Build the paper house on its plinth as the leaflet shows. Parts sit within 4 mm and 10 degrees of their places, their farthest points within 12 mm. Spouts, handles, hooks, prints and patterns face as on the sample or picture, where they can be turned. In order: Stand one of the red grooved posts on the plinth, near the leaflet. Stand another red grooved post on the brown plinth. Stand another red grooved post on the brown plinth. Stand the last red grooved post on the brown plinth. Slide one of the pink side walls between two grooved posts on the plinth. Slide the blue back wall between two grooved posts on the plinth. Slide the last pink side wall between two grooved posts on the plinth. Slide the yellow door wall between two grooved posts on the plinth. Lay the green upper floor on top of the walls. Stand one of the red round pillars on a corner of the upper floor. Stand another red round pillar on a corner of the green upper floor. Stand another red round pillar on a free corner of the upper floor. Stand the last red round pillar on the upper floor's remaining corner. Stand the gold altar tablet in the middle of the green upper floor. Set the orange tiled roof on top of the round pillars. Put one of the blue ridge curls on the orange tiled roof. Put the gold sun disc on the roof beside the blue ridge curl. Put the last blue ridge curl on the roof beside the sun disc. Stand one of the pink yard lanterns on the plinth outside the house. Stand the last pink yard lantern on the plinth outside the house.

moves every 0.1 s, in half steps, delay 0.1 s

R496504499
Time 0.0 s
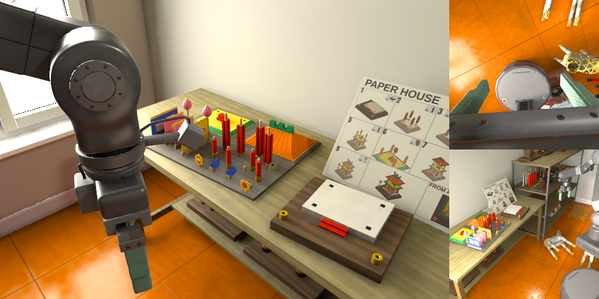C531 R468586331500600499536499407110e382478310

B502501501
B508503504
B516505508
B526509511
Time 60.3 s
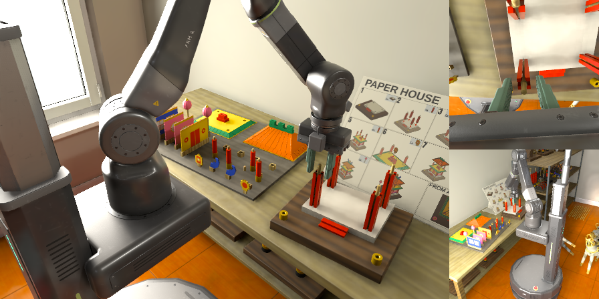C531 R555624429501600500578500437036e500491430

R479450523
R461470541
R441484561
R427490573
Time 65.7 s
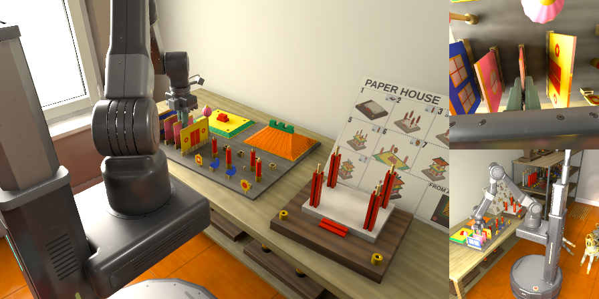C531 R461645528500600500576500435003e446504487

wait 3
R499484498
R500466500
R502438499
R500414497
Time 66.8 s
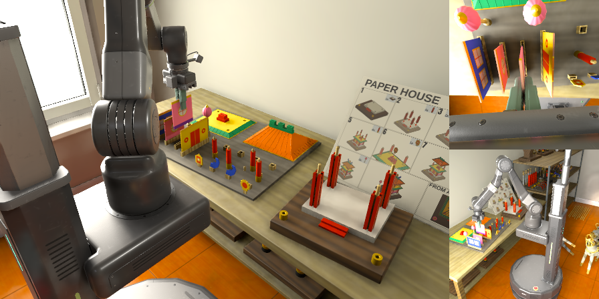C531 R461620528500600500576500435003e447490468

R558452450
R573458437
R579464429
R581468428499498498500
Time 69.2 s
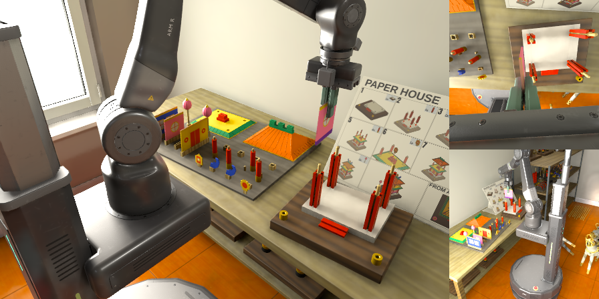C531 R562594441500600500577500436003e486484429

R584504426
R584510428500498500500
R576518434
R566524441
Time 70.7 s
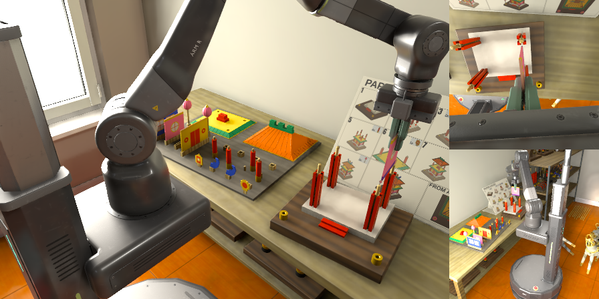C531 R590601417500600500578500437003e511496422

hold
hold
R498504497502500499500
R498512497502500496500
R497520500502500496500
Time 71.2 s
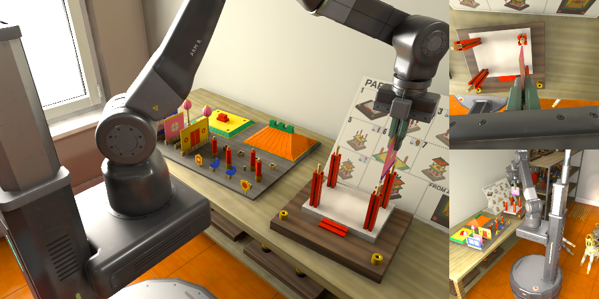C531 R590602417500600501578500437003e511497422

R496526501
R497528500
R497526500
R497524500
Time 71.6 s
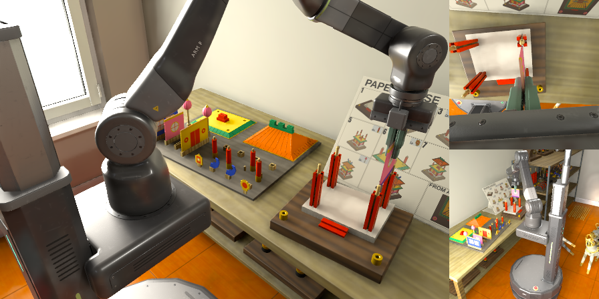C531 R590607417501600501578500437003e512498422

R497520500
R497510500
R497502500
hold
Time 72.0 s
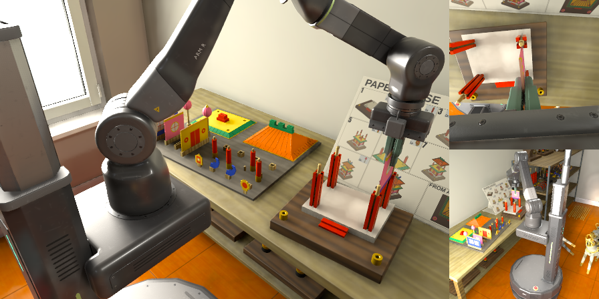C531 R590612416501600501578500437003e514499422

hold
R498508501
R498520501
R497532500
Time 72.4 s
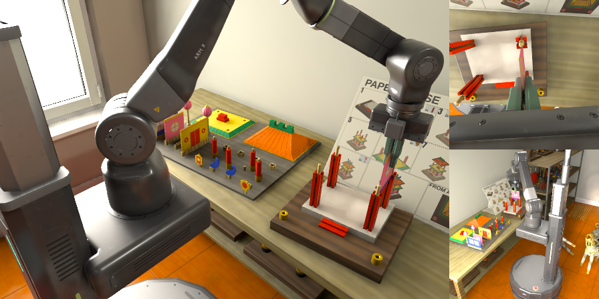C531 R590614417501600501578500437003e515500423

R497538500
R497542500
R497542500
R497542500
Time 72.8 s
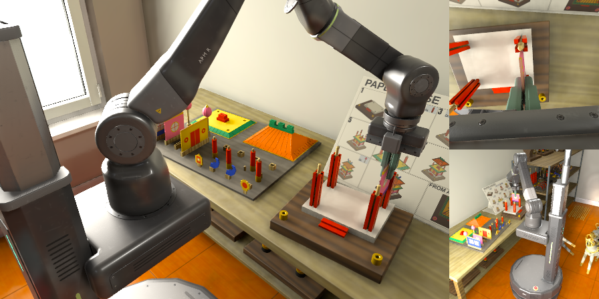C531 R590622417501600501578500437003e518503423

R497542500
R498542501
R498540501
R497534500
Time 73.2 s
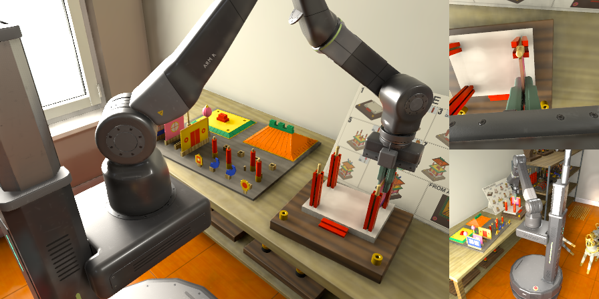C531 R590632417501600501578500437003e524508424

R497526500
R497514500
hold
hold
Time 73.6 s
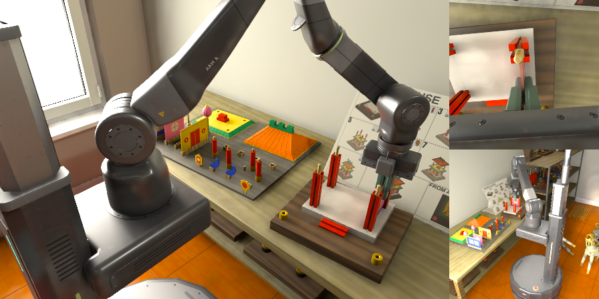C531 R590635417502600501578499437003e526510424

R498498501
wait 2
R497498500
R497498500500500500515
hold
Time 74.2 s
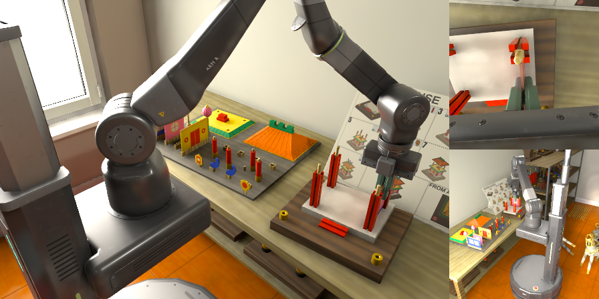C531 R590635417501600501578500437003e526510424

hold
hold
hold
hold
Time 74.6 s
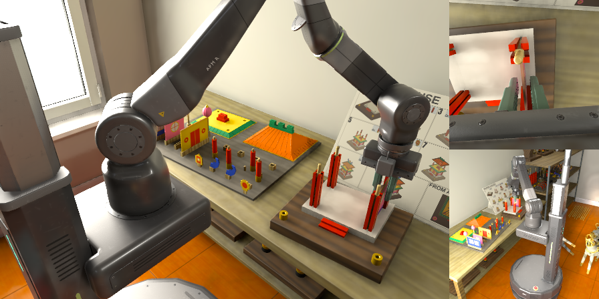C531 R590635417501600501578500437018e526510424

R497486500
R497470500
R497446500
R496430501500500500508
R487434509
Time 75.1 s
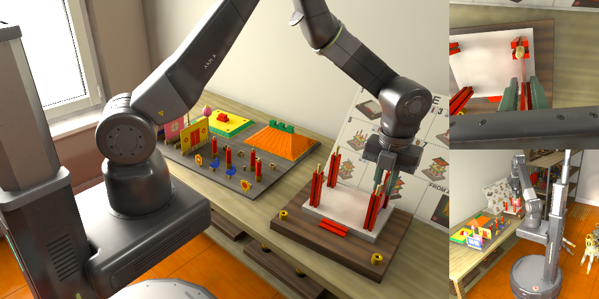C531 R590627416501600501578500437018e521505423

R474454522
R451470541
R428478558
R414482568
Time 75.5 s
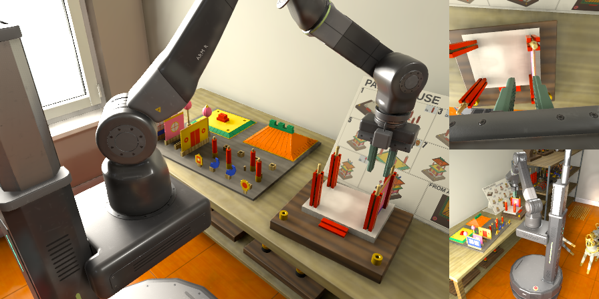C531 R583618423501600501578500437026e511497427

R412488572
R410492574500502500500
R410492574
R410492574
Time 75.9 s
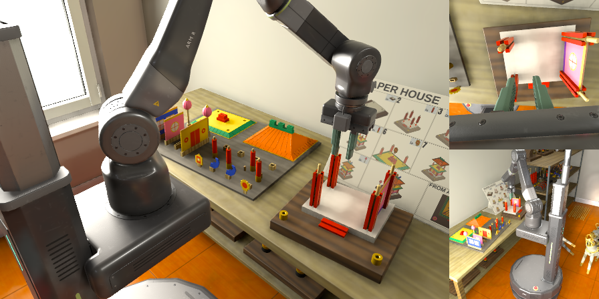C531 R564616438502600501577499436026e498490433

R410494574
R410496574
R410496574501500502500
R410498574
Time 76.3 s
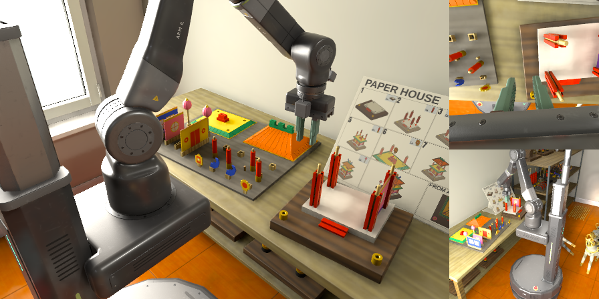C531 R548615452502600501577499436026e488487437

R412500572
R412500572
R410500574
R410500574
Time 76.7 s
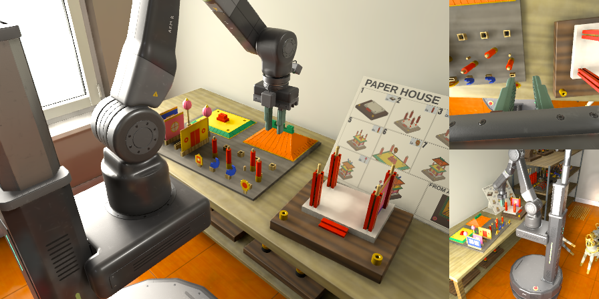C531 R527615469501600501577499436026e475483443

R411502575
R413502574500502503500
R413504574
R413504574
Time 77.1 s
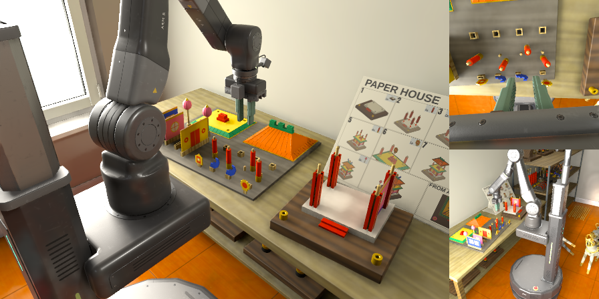C531 R510616483501600500577499436026e468483447

R411506575
R411506575
R413506574
R413508574
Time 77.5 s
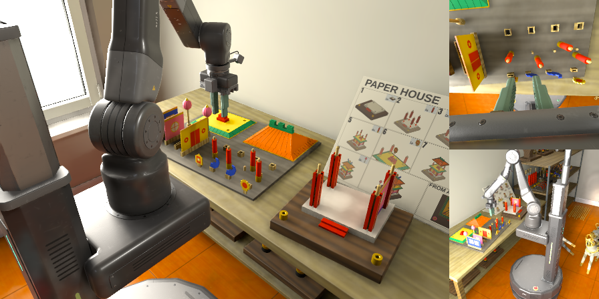C531 R491617499501600500576499436026e460484454

R413510574
R411510575
R413512574
R414514576
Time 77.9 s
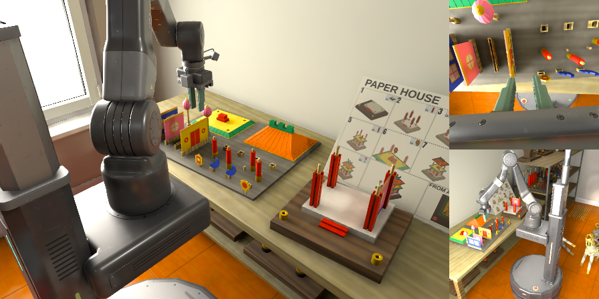C531 R470619516501600500576499436026e449488464

R413516574
R414520573
R416524572501502502500
R421532565
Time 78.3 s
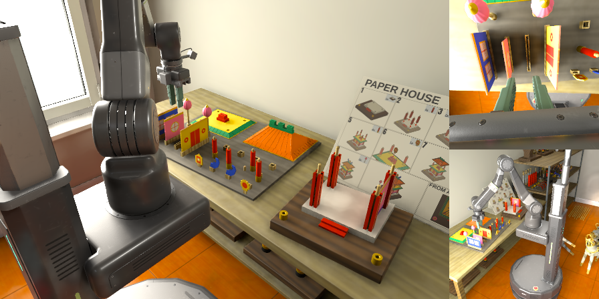C531 R452623532501600500576499435026e440495475

R431536555
R456534538
R479528518
R494516505
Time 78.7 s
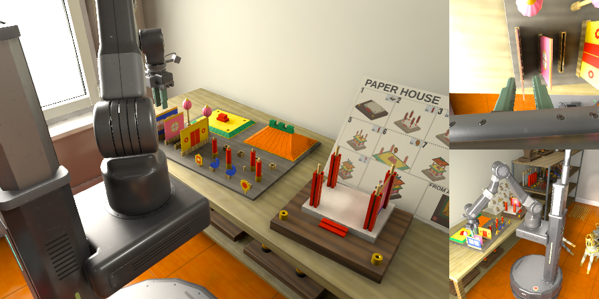C531 R440630542500600500576500435026e435501482

R497504500500500500500
hold
hold
hold
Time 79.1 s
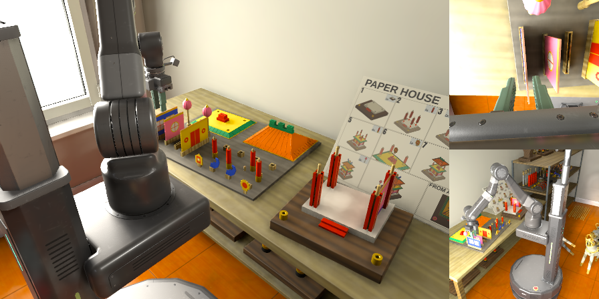C531 R439632543500600500576500435026e434503484

hold
R503500498
R505500496
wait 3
R500508497
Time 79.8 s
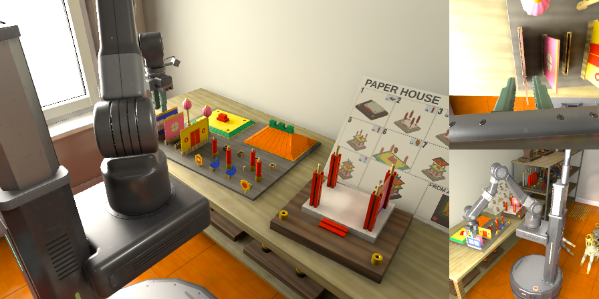C531 R439632543500600500576500435026e434503484

R499522498
R499540498
R500550500
R500546497
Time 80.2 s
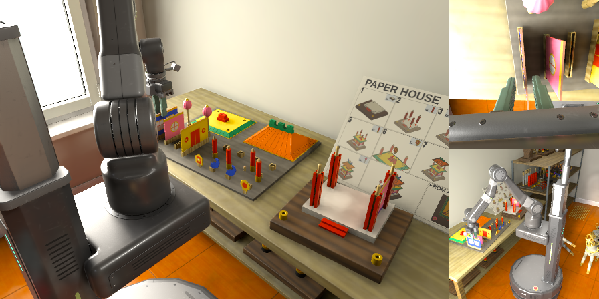C531 R439639543500600500576499435026e433505487

R500530497
R499512498
hold
hold
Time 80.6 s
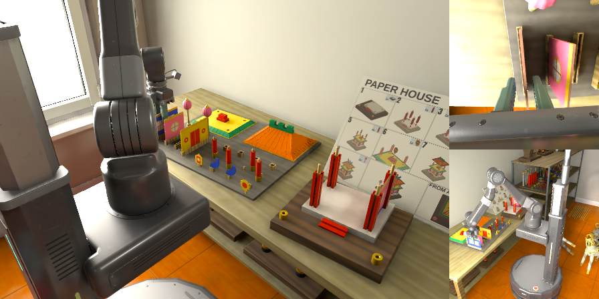C531 R439644543500600500576500435026e433509491

R502500499501500502474
hold
R500498497500500500500
hold
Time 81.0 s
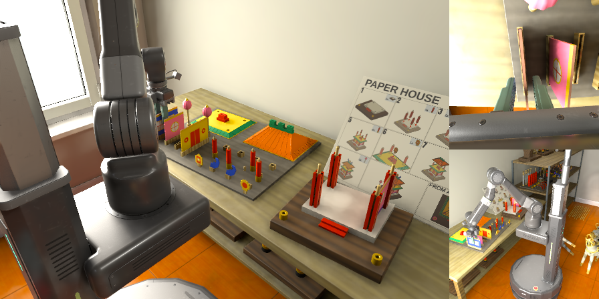C531 R439644543500600500576500435026e433510491

hold
hold
hold
hold
R502486499
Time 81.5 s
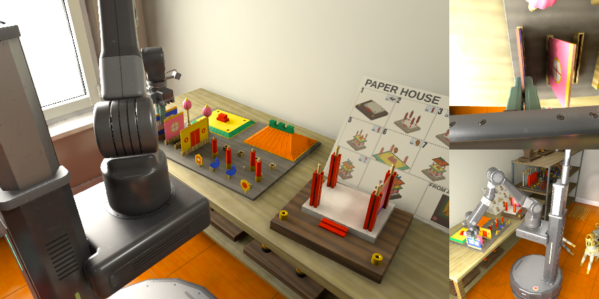C531 R439644543500600500576500435003e433509491

R502468499
R500440497
R499418498
R499406498
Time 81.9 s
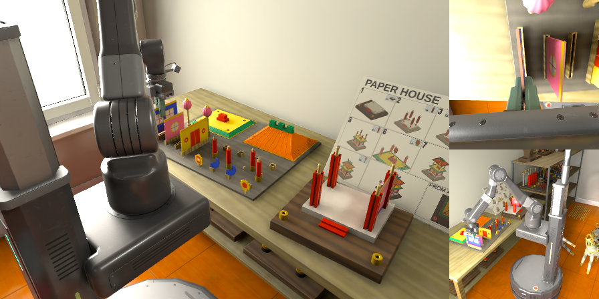C531 R439633543500600500576500435003e434503484

R503406498
R516422488500504500500
R532440476500510500500
R555454460500516500500
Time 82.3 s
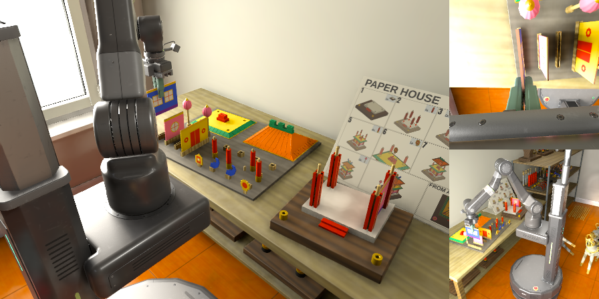C531 R442617541500600500574500432003e437494474

R573458447500522500500
R583464437500526500500
R587468436499526498500
R587472436499526498500
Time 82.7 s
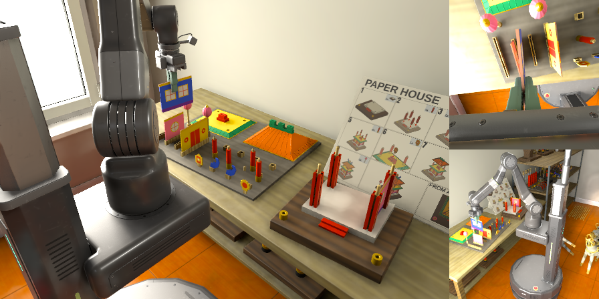C531 R459609529500600501561501421003e446487462

R587474436499528498500
R587476436500528500500
R589476435500526500500
R589478435499526498500
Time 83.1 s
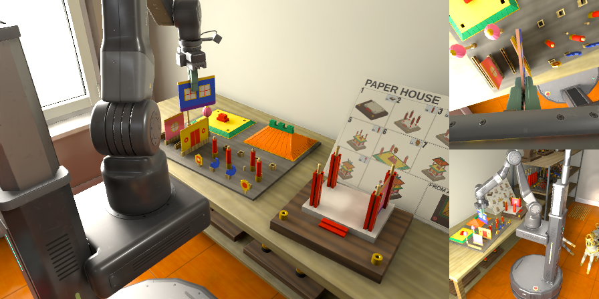C531 R478604515499600501544501410003e453483452

R586480434499528498500
R587482436499528498500
R589482435500526500500
R589482435500526500500
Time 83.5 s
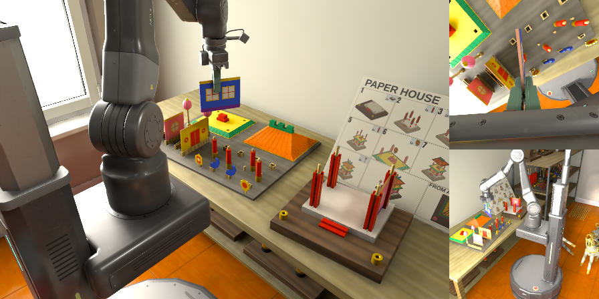C531 R494600503500600500527500404003e457481445

R589484435499528498500
R590484436499528498500
R590486436499526498500
R590488436499526498500
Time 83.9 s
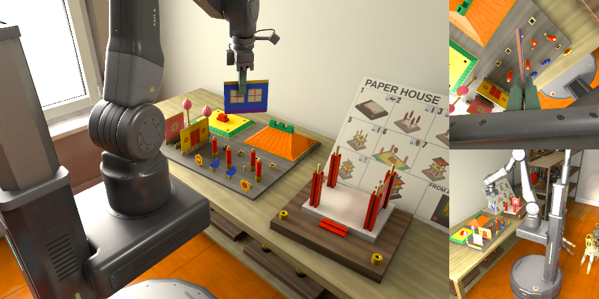C531 R515597488499600500505501400003e463480438

R590488436499528498500
R590490436499528498500
R589490435499528498500
R589492435499528498500
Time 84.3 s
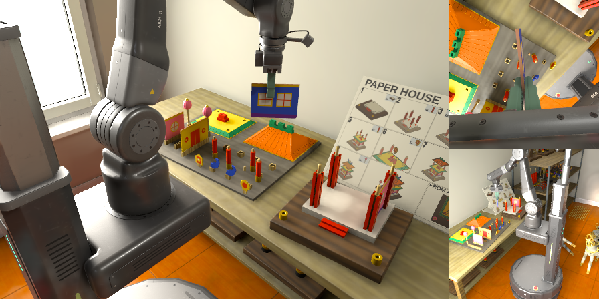C531 R534594474500600500484500401003e471481436

R589492435500526500500
R588494438500526500500
R588496438499528498500
R589498435499528498500
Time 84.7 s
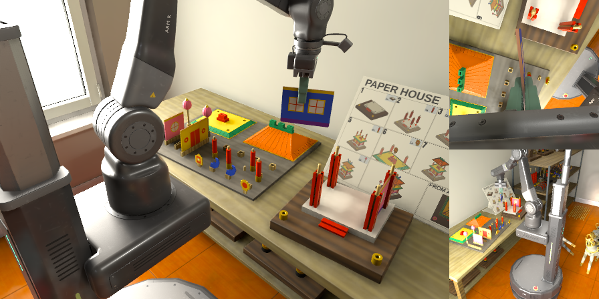C531 R553593461499600500464500407003e481483435

R589500435499528498500
R587504436499528498500
R585510437499526498500
R579518442500524500500
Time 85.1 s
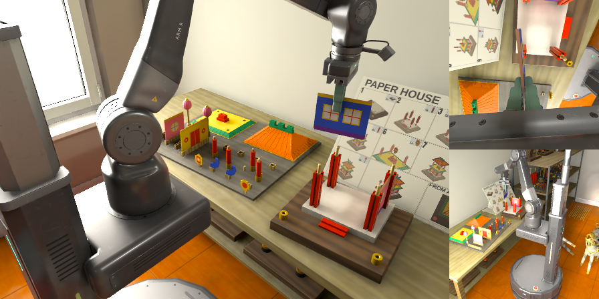C531 R572594447500600500446500416003e494488433

R568526450500522500500
R545528467499514498500
R521524482499506498500
R504514495
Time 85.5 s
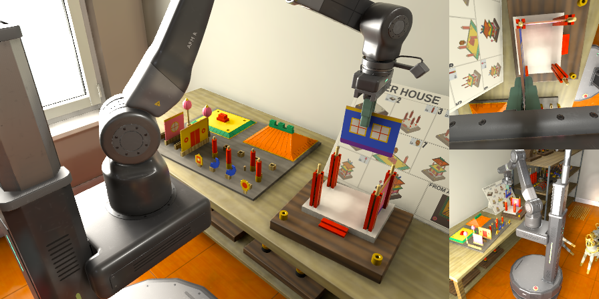C531 R583600440499600500437500422003e504494432

hold
hold
R497498500
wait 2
R496498501
R494498502
hold
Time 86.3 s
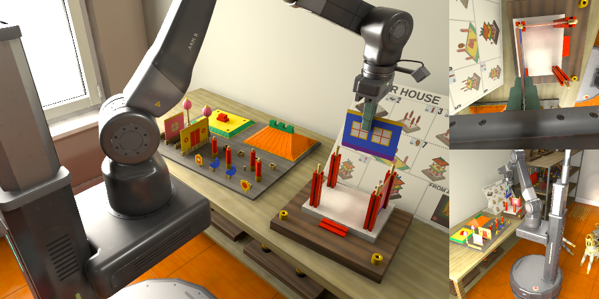C531 R583601439500600500437500422003e505494432

hold
hold
R494506499499502498500
R494514499
R496522501
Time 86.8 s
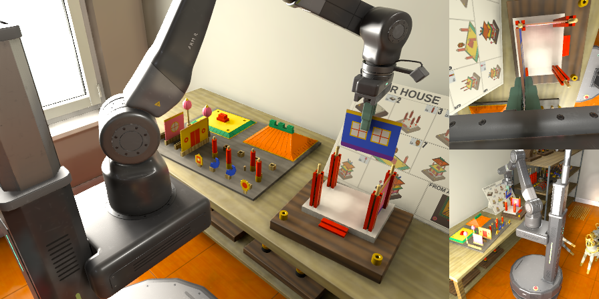C531 R583601440500600500437500422003e504494432

R498524501
R497526500
R497526500
R497524500
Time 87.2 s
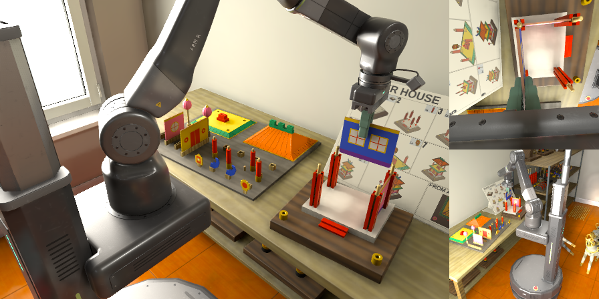C531 R582608440500600499437499423003e507496433

R497518500
R497510500
hold
hold
